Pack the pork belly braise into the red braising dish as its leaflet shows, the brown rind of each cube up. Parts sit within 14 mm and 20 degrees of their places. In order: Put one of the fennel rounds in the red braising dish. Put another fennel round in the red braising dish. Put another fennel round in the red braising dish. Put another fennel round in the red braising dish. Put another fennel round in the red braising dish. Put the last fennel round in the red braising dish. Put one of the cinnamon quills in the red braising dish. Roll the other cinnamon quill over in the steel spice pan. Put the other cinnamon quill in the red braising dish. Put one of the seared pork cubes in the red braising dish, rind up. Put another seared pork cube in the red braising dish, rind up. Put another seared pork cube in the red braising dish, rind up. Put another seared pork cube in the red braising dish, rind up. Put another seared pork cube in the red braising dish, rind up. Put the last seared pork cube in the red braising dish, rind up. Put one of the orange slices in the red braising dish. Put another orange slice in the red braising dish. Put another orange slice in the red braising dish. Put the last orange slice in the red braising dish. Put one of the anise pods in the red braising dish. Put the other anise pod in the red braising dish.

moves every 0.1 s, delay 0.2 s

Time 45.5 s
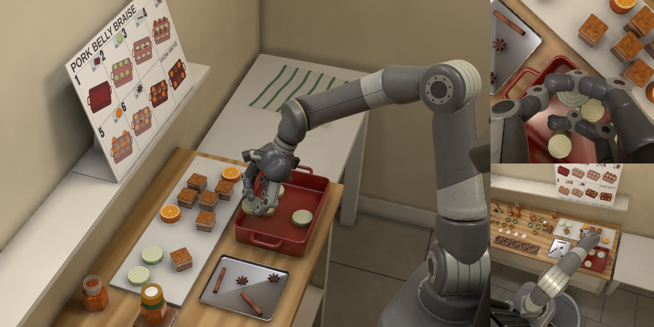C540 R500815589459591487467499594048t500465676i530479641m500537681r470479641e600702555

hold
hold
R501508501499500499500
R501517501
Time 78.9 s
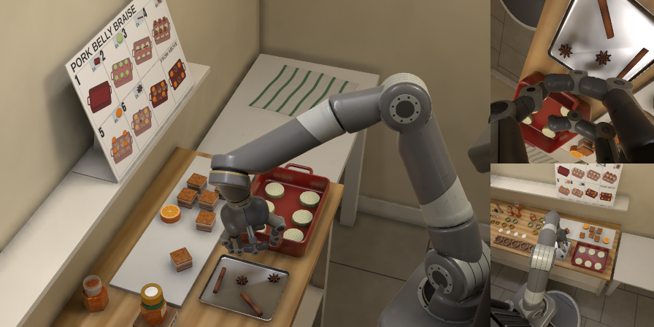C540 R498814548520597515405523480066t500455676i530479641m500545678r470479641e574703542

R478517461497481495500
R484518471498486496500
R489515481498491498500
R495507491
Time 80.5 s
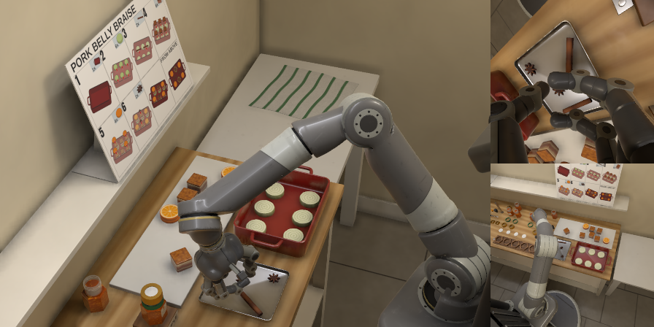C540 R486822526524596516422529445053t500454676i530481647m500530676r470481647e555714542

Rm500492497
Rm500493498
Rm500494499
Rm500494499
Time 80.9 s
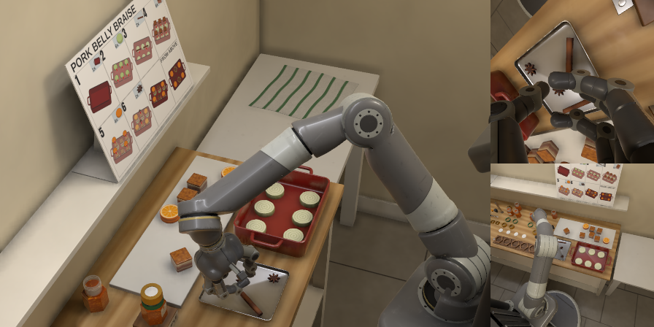C540 R486822526524596516422529445042t500454676i530482647m500519673r470482647e555714542

R500501500m500495499
R501504500m500495499
R504509499m500495499
R506515498m500495499
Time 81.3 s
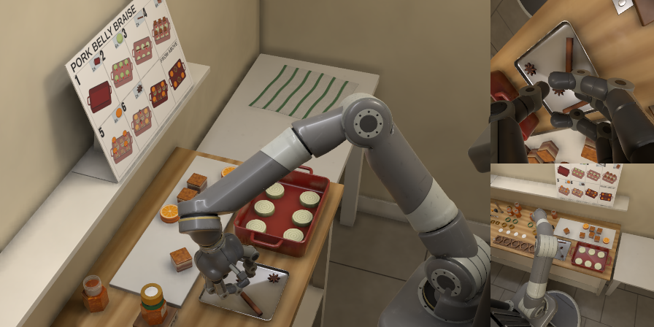C540 R486822526524596516422529445036t500454676i530482647m500513672r470482647e555714542

R506519497m500495499
R505520497500499501500m500495498
R504518498m500495498
R503514499m500495498
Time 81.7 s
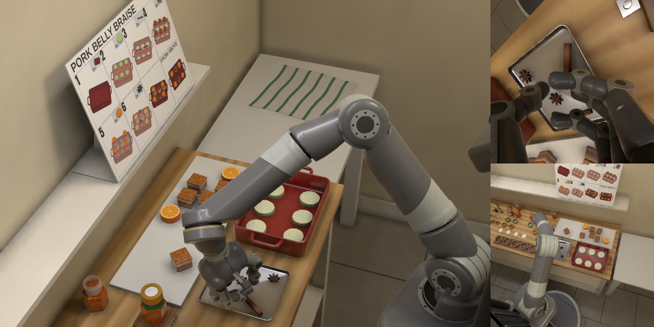C540 R489829525524596517422529445030t500454676i530482647m500507671r470482647e554715543

R501511500m500495499
R501509500m500495499
R501508500m500495498
Rm500495498
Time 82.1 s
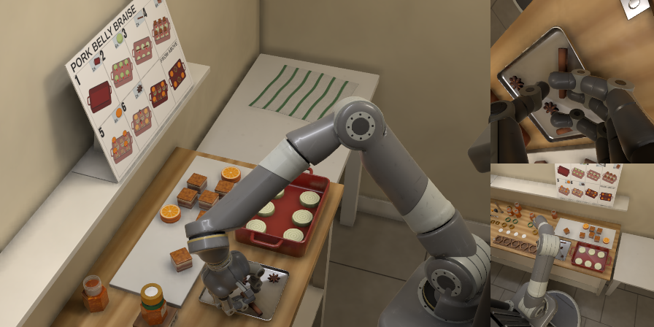C540 R489836525523596517422528445024t500454676i530482647m500501669r470482647e552717544

R500501500m500496498
Rm500497499
Rm500499500
Rt500509500
Rt500508500m500501500
Rt500508500m500501500
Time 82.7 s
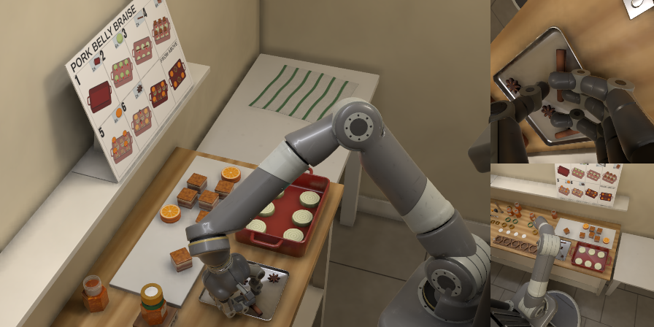C540 R490837525523596517422528444018t500454676i530482647m500495667r470482647e551718544

Rt500508500
Rt500508500
Rt500508500
Rt500507500
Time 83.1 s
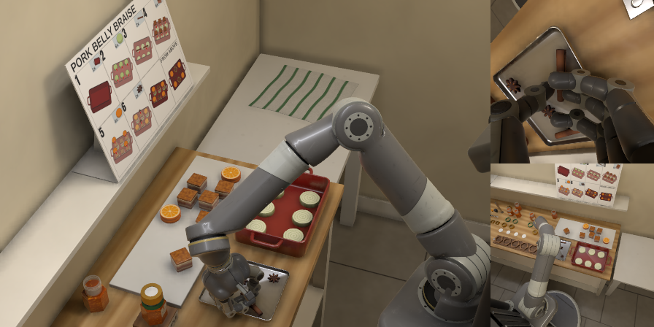C540 R490837525523596517422528444011t500462676i530482647m500496667r470482647e551718544

Rt500507500
Rt500508499m500499500
Rt500509499m500498500
Rt500510498m500496500
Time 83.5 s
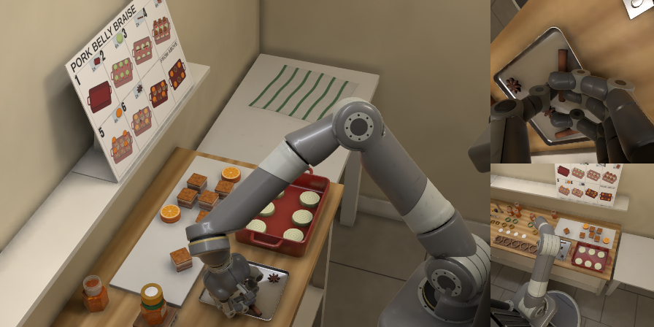C540 R490837525523596517422528444006t500468676i530482647m500497667r470482647e551718544

Rt500511497m500496499
Rt500511497m500495498
R500501500
R500496500
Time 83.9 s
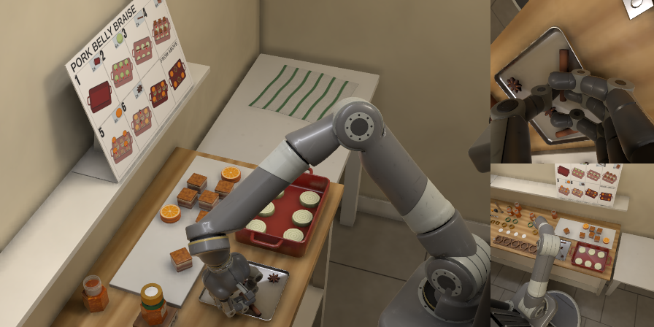C540 R490837525523596517422528445005t500470676i530482647m500498669r470482647e551718544

R500489500e505497502
R500477500
R501467502500501500500
R503458509500504500500
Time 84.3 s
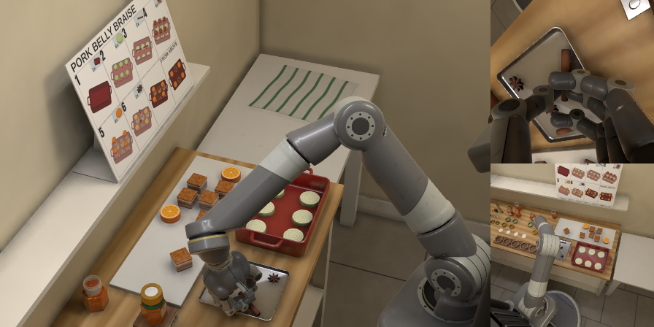C540 R489834525523596517422528444004t500473676i530482647m500501671r470482647e552717544

R506457520499508500500
R510472537499514500500
R514489550500519499500
R516499556500522499500e517500518
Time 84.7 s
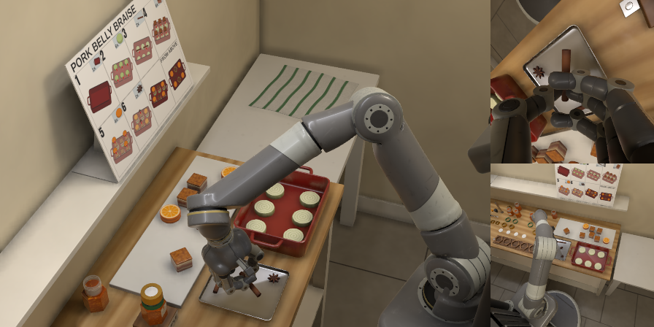C540 R491817529523596515418527449004t500474676i530482647m500501671r470482647e562709542

R517500557500524500500e517502520
R517500557500525500500
R516500556500525500500
R516501556500525501500
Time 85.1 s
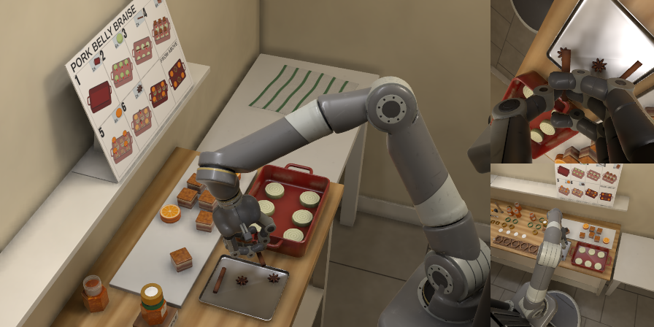C540 R498815552526596506406527478004t500474676i530482647m500501671r470482647e570708549

R517501556500523501500
R516504552500520500500
R514508547501517500500e506510520
R510509536501512500500
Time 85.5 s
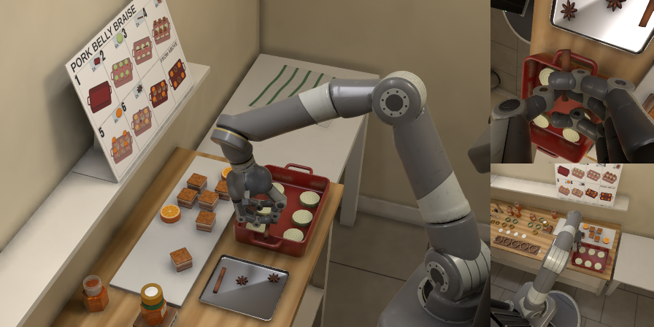C540 R505815577526597496404526514004t500474676i530482647m500501671r470482647e575710556

R508508524501507500500
R504505511
hold
hold
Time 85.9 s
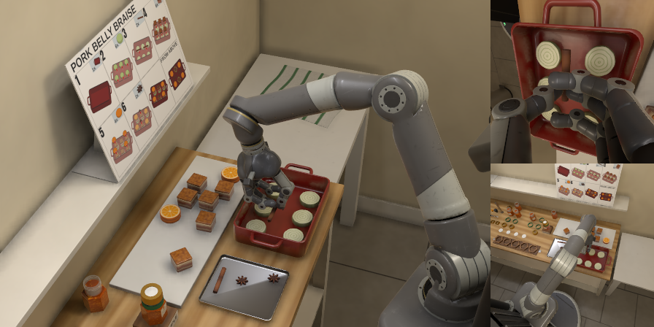C540 R510818593525597491409526532004t500474676i530482647m500501671r470482647e577714563

R500500500500500500500
R500501500
R501507499
R502516498
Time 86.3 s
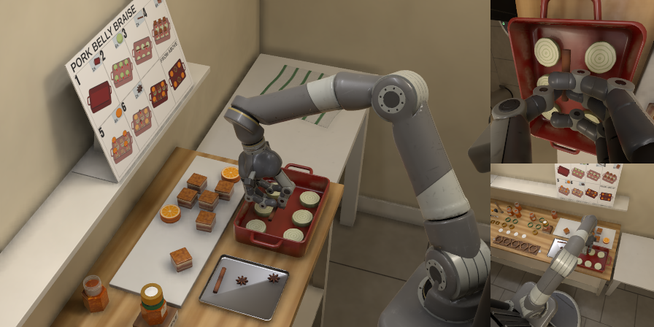C540 R511819594524597492409526533004t500474676i530482647m500501671r470482647e577714563

R502524499500501501500
R501528500
R501525500
R500519499
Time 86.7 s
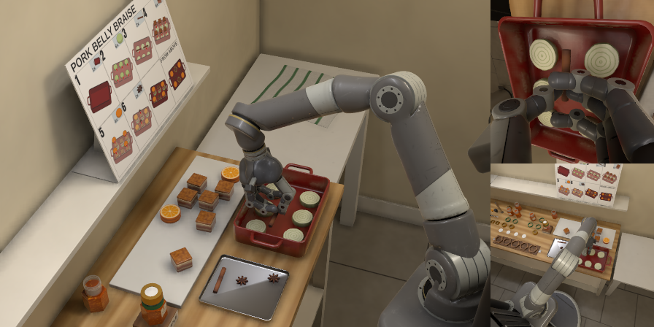C540 R511825593524597491409526533004t500474676i530482647m500501671r470482647e576716565

R500513500500500500500
R500510500
hold
R500501500
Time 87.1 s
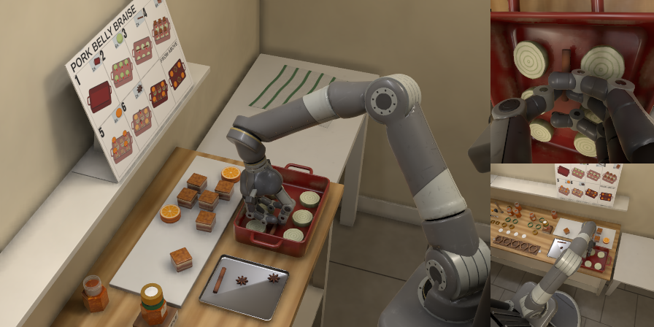C540 R511834593524597491409526533004t500474676i530482647m500501671r470482647e574719568

hold
hold
Rt500492500m500494496
Rm500493496
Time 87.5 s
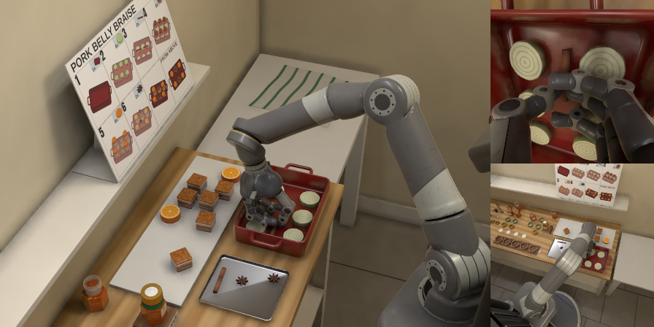C540 R511836593524597491409526533003t500474676i530482647m500501671r470482647e574719568

Rt500491500
Rt500491500m500494496
Rt500490501
Rt500490500m500498498
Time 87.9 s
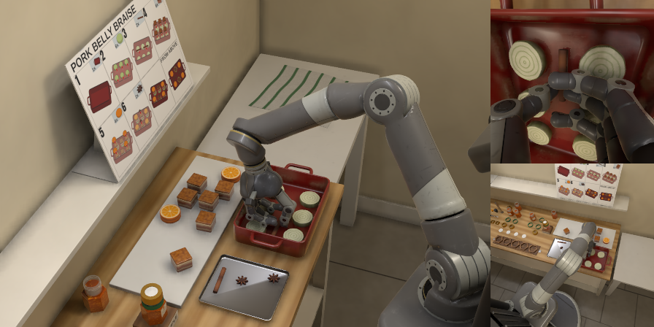C540 R511836593524597491409526533007t500466676i530482647m500496668r470482647e574720568

Rt500491500m500502501
hold
Rt500497500m500503502
Rm500502501
